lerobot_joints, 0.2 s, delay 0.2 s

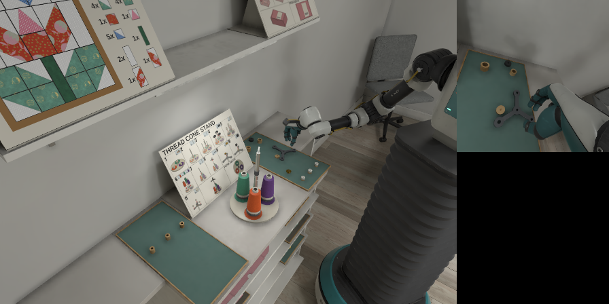R joints -7 32 100 -4 -97 99, 323 -504 94, 3 0 -100, -11 -99 -1, 26, tips 15 26 125, 23 67 125, 6 67 126, -10 40 66, -22 39 60. Torso joints 458. Base. Camera 1047 504 941, -29 -74 -61, -93 36 1
{"j1.pos": -6.5, "j2.pos": 32.4, "j3.pos": 100.2, "j4.pos": -4.4, "j5.pos": -97.5, "j6.pos": 99.0, "grip.pos": 28, "thumb_x.pos": 15.1, "thumb_y.pos": 26.0, "thumb_z.pos": 124.5, "index_x.pos": 23.3, "index_y.pos": 67.5, "index_z.pos": 125.0, "middle_x.pos": 6.2, "middle_y.pos": 67.4, "middle_z.pos": 125.7, "ring_x.pos": -9.9, "ring_y.pos": 40.3, "ring_z.pos": 66.4, "little_x.pos": -21.7, "little_y.pos": 38.8, "little_z.pos": 59.8, "t1.pos": 457.6, "forward.pos": 0.0, "left.pos": 0.0, "turn_left.pos": 0.0}

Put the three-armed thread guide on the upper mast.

{"j1.pos": -9.4, "j2.pos": 33.5, "j3.pos": 95.8, "j4.pos": -3.5, "j5.pos": -92.2, "j6.pos": 100.8, "grip.pos": 28, "thumb_x.pos": 15.2, "thumb_y.pos": 25.9, "thumb_z.pos": 123.9, "index_x.pos": 23.3, "index_y.pos": 67.5, "index_z.pos": 125.0, "middle_x.pos": 6.2, "middle_y.pos": 67.6, "middle_z.pos": 125.8, "ring_x.pos": -10.0, "ring_y.pos": 40.3, "ring_z.pos": 66.7, "little_x.pos": -21.5, "little_y.pos": 38.8, "little_z.pos": 59.9, "t1.pos": 457.5, "forward.pos": 0.0, "left.pos": -0.1, "turn_left.pos": 0.0}
